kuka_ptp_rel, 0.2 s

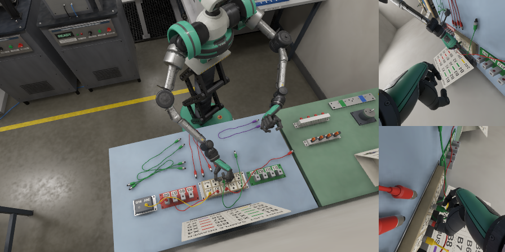R joints 41 54 -65 69 -31 -17 35, 630 -443 907, 62 -63 -47, 71 70 1, 14, tips 17 27 106, 17 67 107, 6 43 74, -10 39 64, -22 39 59. L joints 68 22 -85 73 -11 12 -5, 623 -108 1082, 89 -43 -17, 43 90 1, 15, tips 17 -26 106, 18 -67 107, 6 -43 74, -10 -40 66, -21 -39 60. Torso joints 381. Base. Camera 724 -713 2021, -38 28 -88, 63 78 -3

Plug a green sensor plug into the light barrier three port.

R: PTP_REL {A1 1.10, A2 1.08, A3 -1.23, A4 1.43, A5 2.27, A6 -0.59, A7 -1.25}
R: GRIP(14.3)
R: SET_ring({ring_x 0.1, ring_y 0.4, ring_z 1.1})
L: GRIP(14.9)
